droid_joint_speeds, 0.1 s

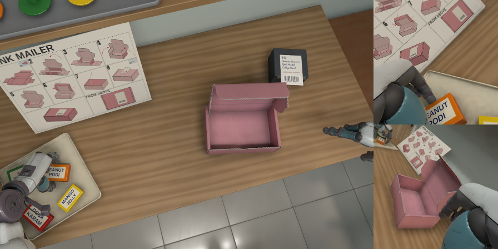R joints 105 78 -66 123 88 -51 5, 656 -278 197, 15 12 -98, 75 63 20, 79, tips 21 -10 153, 21 126 154, 8 55 93. L joints 94 62 -59 67 90 -56 -23, 857 591 30, 1 0 -100, -94 34 -1, 38, tips 22 -17 153, 22 -98 155, 8 -54 93. Torso joints 383. Camera 619 224 1007, 26 -10 -96, -29 -96 2

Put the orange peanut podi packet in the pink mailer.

[0.00, 0.00, 0.00, 0.00, 0.00, 0.00, 0.00, 0.33, 0.000, 0.000, 0.000, 0.000, 0.000, 0.000, 0.000, 0.000, 0.000, 0.00, 0.00, 0.00, 0.00, 0.00, 0.00, 0.00, 0.73, -0.001, -0.018, 0.000, 0.000, 0.016, 0.000, 0.000, 0.000, 0.000, 0.000]
